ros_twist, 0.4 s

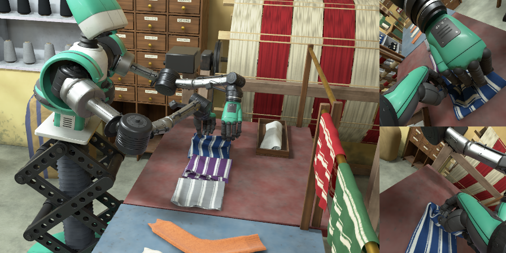R 475 24 863, 3 15 -99, 14 98 15, 1, tips 16 42 122, 21 57 124, 4 58 124, -12 54 122, -28 56 110. L 576 11 865, 1 12 -99, 14 98 12, 0, tips 16 -43 122, 21 -56 125, 4 -58 124, -12 -54 122, -28 -55 109. Base. Camera 478 -1451 1513, -3 92 -39, 100 4 3

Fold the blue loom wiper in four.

right_twist: {linear: {x: -0.011, y: -0.057, z: -0.046}, angular: {x: 0.05, y: 0.01, z: 0.00}}
right_gripper: {position: 0.000}
right_thumb: {thumb_x: 0.000, thumb_y: 0.000, thumb_z: 0.000}
right_index: {index_x: 0.000, index_y: 0.000, index_z: 0.000}
right_middle: {middle_x: 0.000, middle_y: 0.000, middle_z: 0.000}
right_ring: {ring_x: 0.000, ring_y: 0.000, ring_z: 0.000}
right_little: {little_x: 0.000, little_y: 0.000, little_z: 0.000}
left_twist: {linear: {x: -0.011, y: -0.057, z: -0.045}, angular: {x: 0.08, y: -0.01, z: 0.00}}
left_gripper: {position: 0.001}
left_thumb: {thumb_x: 0.000, thumb_y: 0.000, thumb_z: 0.000}
left_index: {index_x: 0.000, index_y: 0.000, index_z: 0.000}
left_middle: {middle_x: 0.000, middle_y: 0.000, middle_z: 0.000}
left_ring: {ring_x: 0.000, ring_y: 0.000, ring_z: 0.000}
left_little: {little_x: 0.000, little_y: 0.000, little_z: 0.000}
cmd_vel: {linear: {x: 0.000, y: 0.000}, angular: {z: 0.000}}
